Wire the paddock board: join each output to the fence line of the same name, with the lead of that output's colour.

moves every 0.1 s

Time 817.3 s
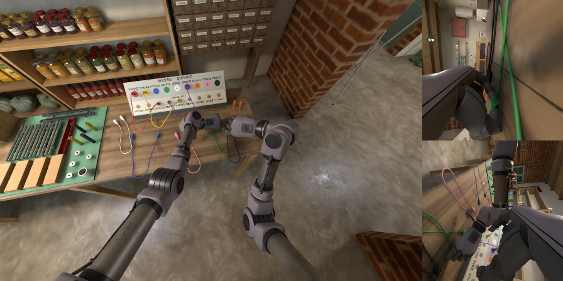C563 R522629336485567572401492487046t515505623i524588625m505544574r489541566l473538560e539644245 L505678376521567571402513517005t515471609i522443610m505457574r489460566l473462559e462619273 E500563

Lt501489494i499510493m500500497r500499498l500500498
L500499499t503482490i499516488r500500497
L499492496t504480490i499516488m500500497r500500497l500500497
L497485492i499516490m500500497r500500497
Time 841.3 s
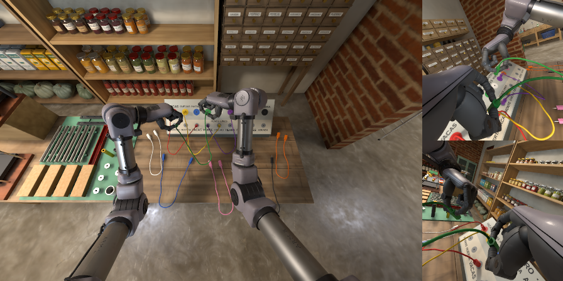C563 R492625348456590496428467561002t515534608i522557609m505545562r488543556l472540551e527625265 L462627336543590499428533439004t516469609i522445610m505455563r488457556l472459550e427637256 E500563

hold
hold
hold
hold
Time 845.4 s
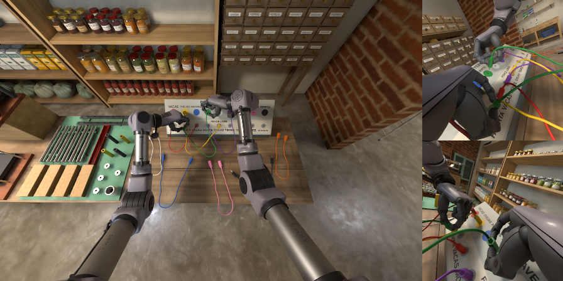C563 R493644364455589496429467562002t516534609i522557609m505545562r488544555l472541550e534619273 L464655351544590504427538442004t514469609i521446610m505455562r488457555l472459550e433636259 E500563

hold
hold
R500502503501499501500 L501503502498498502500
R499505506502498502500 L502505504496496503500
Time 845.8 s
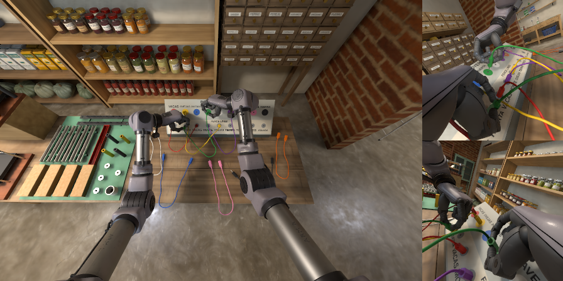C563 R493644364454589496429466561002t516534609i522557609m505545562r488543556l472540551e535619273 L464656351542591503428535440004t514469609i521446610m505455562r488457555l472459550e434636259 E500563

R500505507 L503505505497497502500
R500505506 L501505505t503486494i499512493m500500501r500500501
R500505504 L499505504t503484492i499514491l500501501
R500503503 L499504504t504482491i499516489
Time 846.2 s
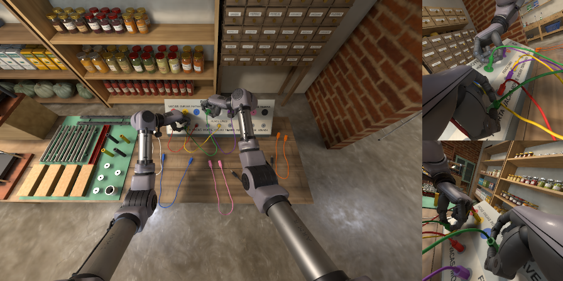C563 R493647366453588497429465561002t516534609i522557609m505545562r488543556l472540551e536617275 L465658353541591503429534438003t514469609i521446610m505455562r488457556l472460551e435636260 E500563

R500502504503501499500 L499502505501500501500t504480490i499517488
R500502504505502498500 L498501506502499502500t504478488i498519486
R500502503505503497500 L497501506503499501500t504476487i498520485
R500502503504502497500t502512495i499490494 L498501507502500501500
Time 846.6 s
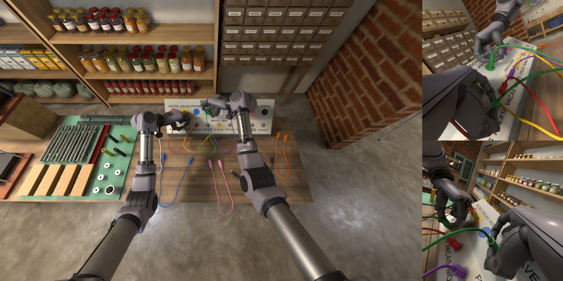C563 R493647368456590503429463560003t517534609i522557609m505545562r488543556l472540551e535618274 L464659354538592508429535438003t513468609i521446610m505455563r488457556l472460551e436636259 E500563

R500503504t502514493i499488492 L498502507
R500503505t502516492i499486491 L498503507
Rt502518491i499484490
R501501503t503519490i499483488
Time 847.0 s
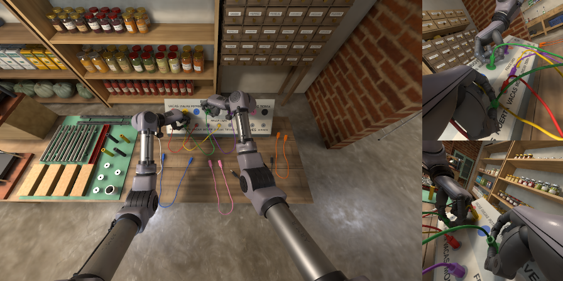C563 R493648368457590504429463560002t516534608i522557609m505545562r488543556l472540551e534618274 L464659355537592509429535438003t513468609i521446610m505455563r488457556l472460551e436636260 E500563

Rt504520489i499482487
hold
hold
L500501504499501499500
L500501504499502498500
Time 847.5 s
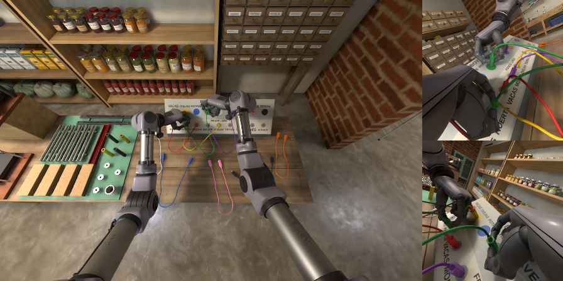C563 R493648368457590504429463560002t516534608i522557609m505545562r488543556l472540551e534618274 L464659355537592510430535438003t513468609i521446610m505455563r488457556l472460551e437636259 E500563

R500502503 L499502504499502498500
R500502504 L498503505
R500503505 L499504506
R501504505 L499504507
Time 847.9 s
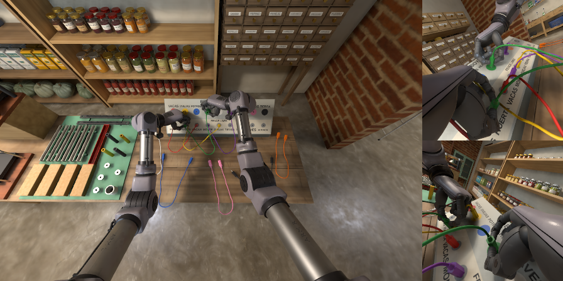C563 R493649369457590504429463560002t516534608i522557609m505545562r488543556l472540551e535617274 L464659356538592511430537439003t513468609i521446610m505455563r488457556l472460551e436636259 E500563

L500504506
hold
hold
L499503505
L499502505498502498500
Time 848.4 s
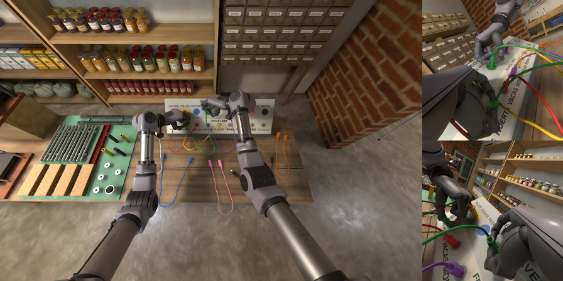C563 R493649369457590504429463560002t516534608i522557609m505545562r488543556l472540551e535617275 L464659356538592511430537439003t514468609i521446610m505455563r488457556l472460551e436636260 E500563

L499503505
L500504505
L500505506
L500506507
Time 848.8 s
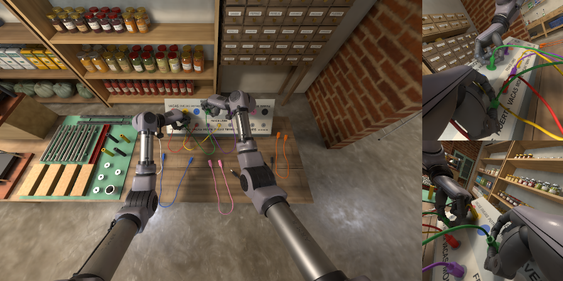C563 R493649369457590504429463560002t516534608i522557609m505545562r488543556l472540551e535617275 L464659356539591511430537440003t514468609i521446610m505455563r488457556l472460551e436636260 E500563

hold
Rt503520490
hold
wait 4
R501501503t502518491i499483489 L500502504498501499500
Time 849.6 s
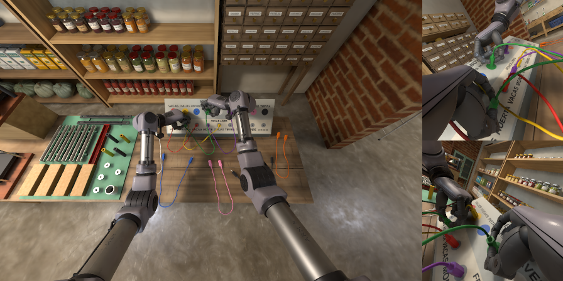C563 R493649369457590504429463560002t516534608i522557609m505545562r488543556l472540551e535617275 L464660357539592512430537440003t513468609i521446610m505455563r488457556l472460551e436636260 E500563

R500501502t501509497i500492496 L500502502t505480490i499517488m500500502r500501501l500500501
R500501501t500499500i500499500 L500501501499501499500t504490496i500505495m500501506r500502505l500501504
R500500500i500501500 L500500500t503500499i501494499m500501510r500502506l500501505
R500497497t500499500 L500498498497501499500t503502500i501491500m500501509r500501505l501502506
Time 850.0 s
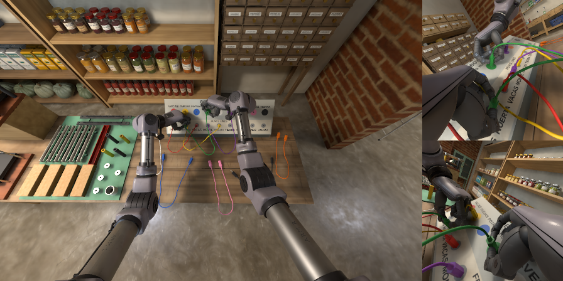C563 R493649369457590505429463560004t516532608i522558609m505545562r488543556l472540551e534618274 L464660356538592513430538440003t513468608i522444609m505456568r488459560l473461555e436637258 E500563

R500493494499501499500t500499500i500501500 L500495495495501498500t503503500i501491500m500500507r500501505l500502505
R500490491499503498500t500498500i500502500 L499492492494502498500m500500504r500501505
R499489489499503498500t500497500i500503500 L497491491495503498500t501501500m500500501l500500501
L498494493497502499500t499500500
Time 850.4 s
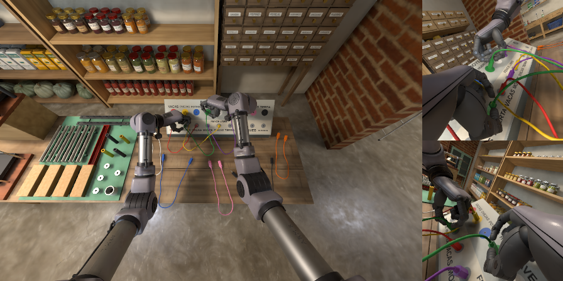C563 R493645365459591505430465563007t516530608i522560609m505545562r488543556l472540551e532622270 L464657352540592507429535439010t516471608i522435609m505457575r489460566l473463559e435637258 E500563

R500498498500500499500t500499500i500502500m500499505r500498504l500499503 Lm500500499
Ri500502500m500499506r500497506l500499504 Li500501500
Rm500500506r500497507l500499504
Rm500500506r500499506l500499505
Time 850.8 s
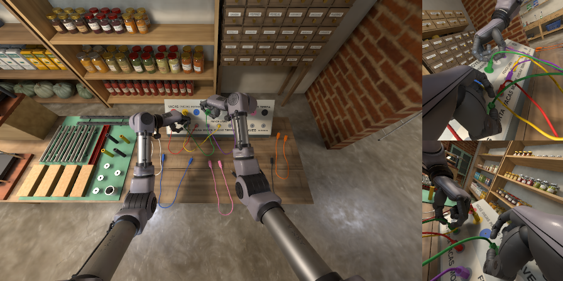C563 R493644364460591505430466563009t516529608i522563609m505544568r489540562l473539555e531622269 L464657352540592505429535439009t515471608i522436609m505457575r489460566l473462559e435637258 E500563

Rm500500505 Li500501500
Rm500499504l500499503
R500500500499501500500t500504500i500497500m500500503r500500501l500499502 L500500501499499500500t500497500i500503500
R499501499499503500500t500505500i500495500 L501500501498497500500t500496500i499505500
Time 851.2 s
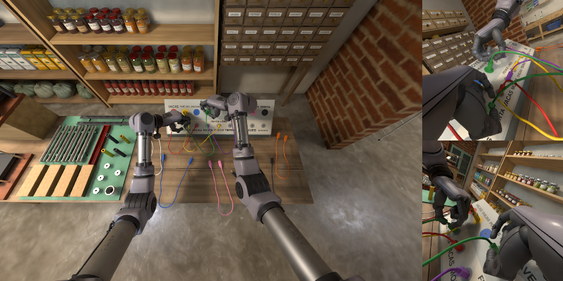C563 R493644364460592505430466563008t516530608i522563609m505543574r489540565l473538559e531622270 L464657352540592505429534438008t515470608i522437609m505457574r489460566l473462559e435637258 E500563

R498501499499504500500 L501500501498496500500t500496500
R499502499499502500500t500503500i500496500 L501500500t500497500i499505500
Ri500497500 Lt500497500
R501501502t500502500 L500501502
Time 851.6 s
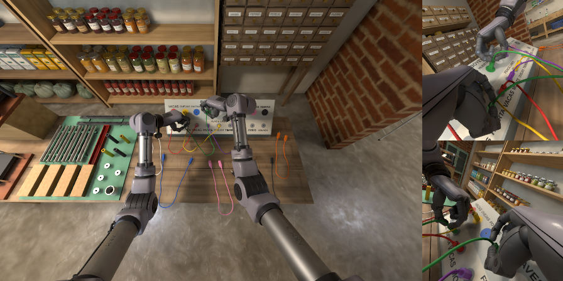C563 R492645364460592505433467566001t516535609i522557610m505544575r489540566l473537560e530623268 L464657352540592505431533435001t515466609i522443610m505457574r489460566l473462559e436637258 E500563

R501501503t500503498i500496498m500500499l500500499 L499503502t501499499i500502499r500500499
R501501503t501510495i499490494m500500497r500501498l500500498 L499505504t501493497i500508496m500500498r500500498l500500498
R501502504t501511494i499489493r500500497l500500497 L499506505t501488494i499513492m500500497r500500497
R501504506t500509496i499491495m500500497r500500497 L499508506t500487494i499513492m500500497r500500497l500500497
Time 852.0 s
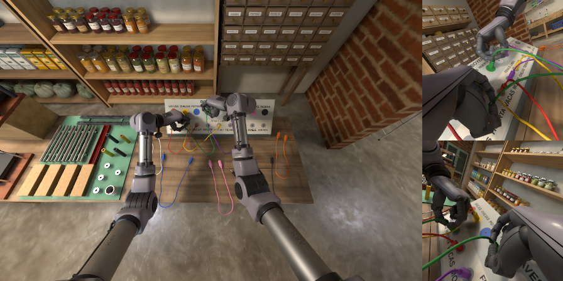C563 R493645365460592505432467566000t517537606i521554608m505544572r489540564l473537558e531622270 L464658353540592505431533435000t518464606i522445609m505457573r489460564l473462558e436637259 E500563

R501506508t500508497i499492496m500500497r500500497l500500498 L499510508m500500497r500500497
R500508509m500500497r500500497l500500498 L500509508t501488495m500500497r500500497l500500498
R501510509t500509498i499492496m500500497r500500497l500500498 L501510508500500500500m500500497r500500497l500500498
R501508509t500510497m500500497r500501497l500500498 Lt502486495i499514492m500500497r500500497l500500498
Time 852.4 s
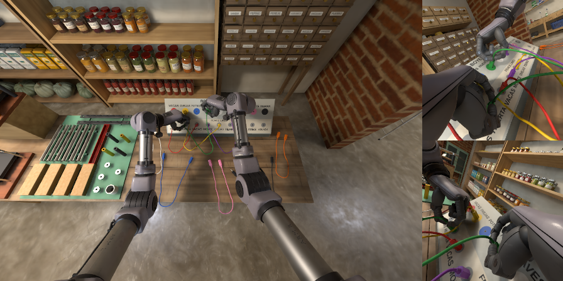C563 R492647366460591505433467566000t517537605i521553607m505544568r489540560l473537555e531621271 L464659354540592506431534436000t516464605i522446608m505457569r489460561l473462555e436636259 E500563

R501508509i499491495m500500497r500501497l500501498 L500508506t502483494i499516491m500500497r500499497l500499498
Rt500512497i499490495m500500497l500501498 L499505505i499516490m500500497r500499497l500499498
R501506507t500515496i499488494m500500497r500501498l500501498 L499503503t502482493m500500497l500499498
R502504506t501517494i499487492 L500501502t502483493r500499498l500499498
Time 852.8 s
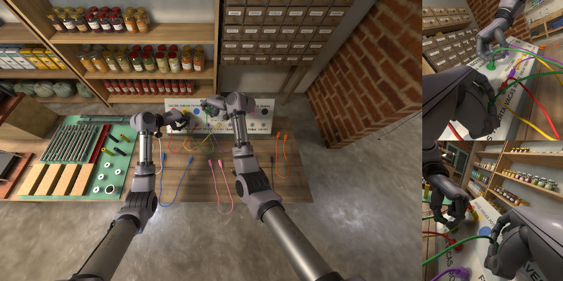C563 R492647366460591505432467566000t517536605i521552606m505544565r488541557l473538553e531621271 L464658353540592506431534436000t516463605i522446608m505456565r488459557l473461553e436636259 E500563

R502502504m500501498r500501499l500501499 L500500502t502485494i499515490m500499498
R502500503t501516494i499488492r500501499l500501499 Lt502489496i499513492r500498499l500499499
R502499502t500514495i499489494l500501499 Lt502491497i499511494m500499499l500499499
Rt500512496i499490495l500501499 Lt501493498i499509495
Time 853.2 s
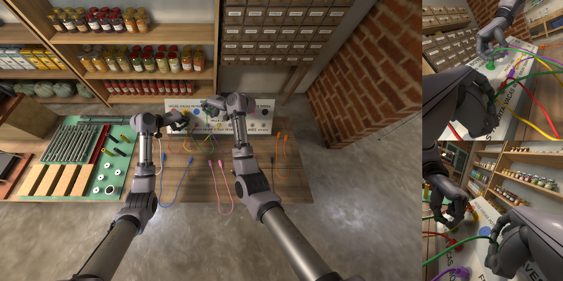C563 R493646366460592505433467566000t517537606i521552607m505545563r488543556l472539551e531621270 L464658353539592505431533435000t515462606i521446609m505455563r488457556l472460551e436637258 E500563

Rt500510497i499492496 Lt501495499i499507496
Rt500507498i500494497 Lt501497500i500505497
Rt500505499i500496498 Lt501498500i500504498
Rt500504499i500497498m500500501r500500501l500500501 L500501503t500500503i500501501m500500501r500501501l500500501
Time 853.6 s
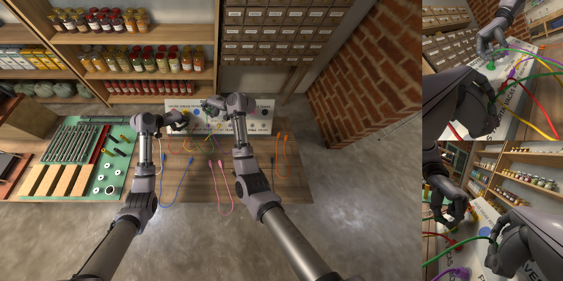C563 R493646366460592505433467566000t517537607i521553608m505545563r488543556l472540551e531621270 L464658353540592506431534435000t516463606i521446610m505455563r488457556l472460551e436637258 E500563

Rt499499500i500503500m500499505r500499504l500499504 Lt500511511i501489509m500501505r500502504l500501504
Rt498493501i501510501m500498508r500497507l501497506 Lt499524515i502476513m500501509r500502507l501502507
Rt498491501i501512501m500500506r500499506l500499505 Lt499530514i503470512m500499507r500500507l500501506
Rt498490502i501510501m500500506r500499506l500499505 Lt499524507i503465510m500500506r500501506l500501504
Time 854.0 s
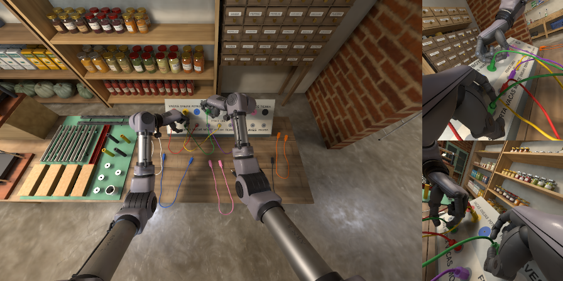C563 R493646366460592505433467566008t516530608i522563609m505544570r489541562l473538557e531621270 L463657353540592506431534436027t515488622i522436619m505456571r488458563l473462557e435637258 E500563

R501500502m500500505r500500504 Lt500513502i504459508r500501504l500501503
Rt500498500i500501500 Lt500505501i502480501
Rm500500501
R501497499 L498498500i500500501
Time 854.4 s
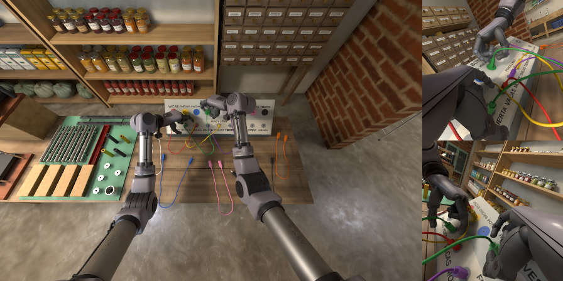C563 R493646366460592505432467566013t515527608i523566609m505544574r489540566l473538559e531621270 L463658353540592506431534436051t515496623i525404624m505456574r489460566l473463560e435637258 E500563

R504491500t500501500 L496492500i500503501
R506483496 L495483497i500504501
R506474488 L494474489i500504501
R511473483502501497500 L496470484503502502500i500504500
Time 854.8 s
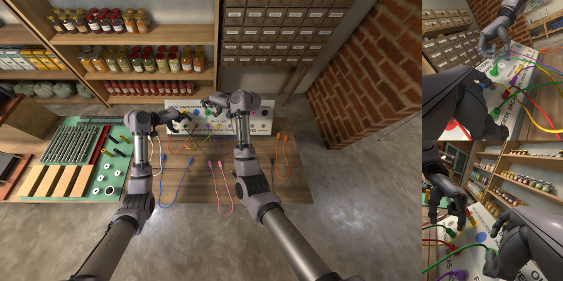C563 R496637363461592506433467566012t515527608i523566609m505544574r489540566l473538559e531622269 L461650350539592506431534436048t515496623i525408625m505456574r489460566l473463560e433637258 E500563

R520478484506502492500 L500473485508504506500i500504500
R528484489509502488500 L503477490512505509500
R531492495511502486500 L505483495513506510500
R531499498511502486500 L505488499513506510500
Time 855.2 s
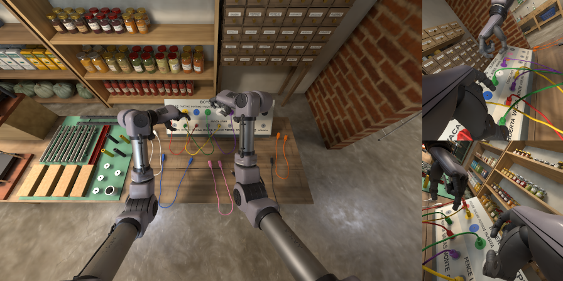C563 R508632359477595520429470564012t515527608i523566609m505544574r489540566l473538559e530627265 L462641347528594520422534448047t515496623i524411625m505456574r489460566l473463560e436639255 E500563

R531500499511502486500 L505490500513506511500
R531500499511503485500 L505492500513506511500
R532500500512503485500 L505491500514507510500
R531500500511503486500 L504492500513506510500
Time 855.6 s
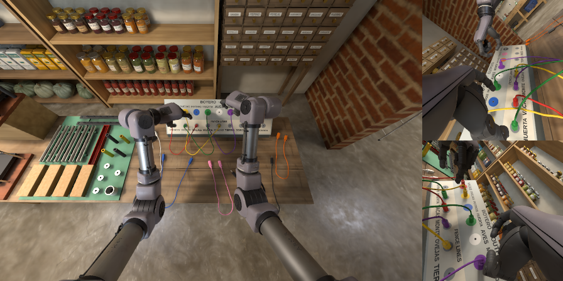C563 R522632360499593537426474562012t515527608i523566609m505544574r489540566l473538559e530631261 L464636348516591537413531463047t515496623i524411625m505456574r489460566l473463560e442639255 E500563

R531501499511503486500 L504492501513506510500
R531500499511503485500 L505491501514506510500
R531501499511503485500 L504491500514506511500
R531501500512502486500 L504492500513506511500
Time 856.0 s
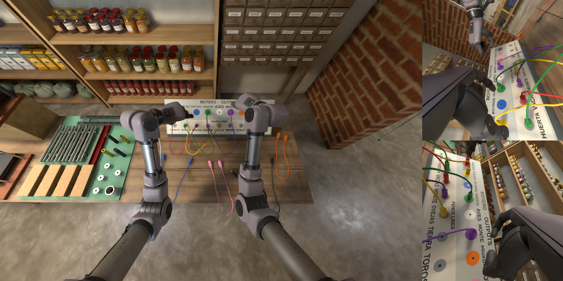C563 R537632360520584551424480562012t515527608i523566609m505544574r489540566l473538559e532635256 L465632349507584554406523476047t515496623i524412625m505456574r489460566l473463560e449640254 E500563

R532502500512503486500 L505492501513506510500
R528501500510503487500 L505492500513506510500
R521501499508502490500 L504492500513505510500
R516501500506501492500 L503494501511504508500
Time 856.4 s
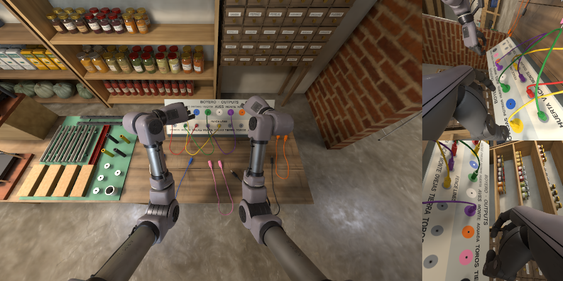C563 R548631360535571561423485562012t515527608i523566609m505544574r489540566l473538559e535639251 L467628350501572569402512488047t515496623i524412625m505456574r489460566l473463560e455640252 E500563

R513501500505501494500 L502496501508504506500
R509500500503501496500 L501497500505503504500
L500498500503501502500
hold
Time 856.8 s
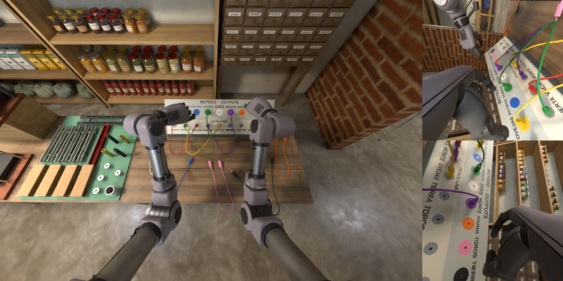C563 R552631360539567563422487562012t515527608i523566609m505544574r489540566l473538559e537641250 L467627350499567574401508492047t515496623i524412625m505456574r489460566l473463560e457640251 E500563

hold
hold
B496504501
B488510503
B479516506
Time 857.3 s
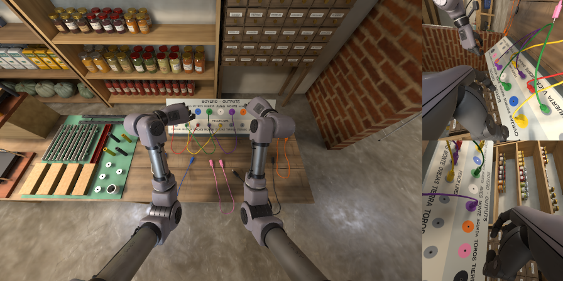C563 R552631360539567563422487562012t515527608i523566609m505544574r489540566l473538559e538641250 L467627350499567574401508492047t515496623i524412625m505456574r489460566l473463560e458640252 E500563

B470523508
B463529510
B458534511
B453537513
